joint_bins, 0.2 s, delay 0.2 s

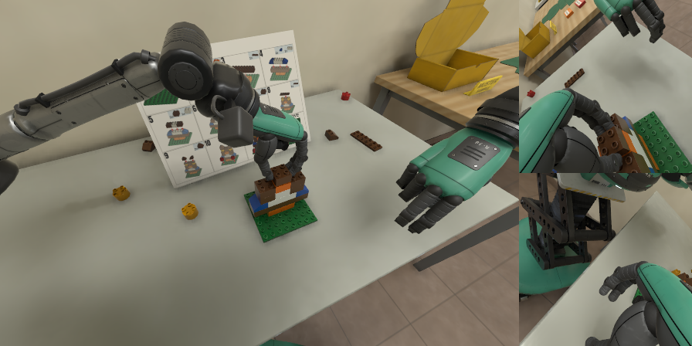R joints 125 69 -104 110 133 -89 -91, 418 -227 90, 1 0 -100, -64 77 -1, 55, tips 15 12 124, 24 81 125, 6 82 125, -10 40 66, -21 39 60. L joints 100 47 -70 123 85 -68 15, 460 14 125, -1 -2 -100, -48 88 -1, 25, tips 15 -25 124, 23 -65 125, 7 -65 125, -10 -42 56, -22 -41 51. Torso joints 116. Base. Head 8 30. Camera 221 12 382, 66 12 -74, 13 -99 -4

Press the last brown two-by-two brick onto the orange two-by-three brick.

128 128 128 127 128 128 128 147 128 128 128 128 128 128 128 128 128 128 128 128 128 128 128 125 128 126 129 124 130 129 27 128 128 128 128 128 128 128 128 128 128 128 128 128 128 128 128 128 128 128 128 128
